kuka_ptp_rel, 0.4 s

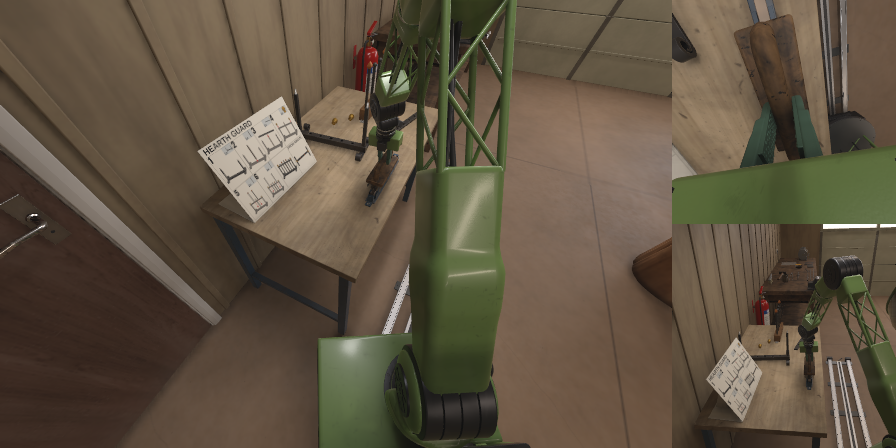R joints 1 38 112 -16 26 44, 809 -45 856, 8 -13 -99, -51 -86 7, 21. Torso joints 573. Base. Camera 15 190 1488, 62 -4 -78, -6 -100 0

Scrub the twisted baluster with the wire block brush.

PTP_REL {A1 1.76, A2 1.96, A3 -5.47, A4 1.97, A5 3.13, A6 -3.91}
GRIP(0.5)
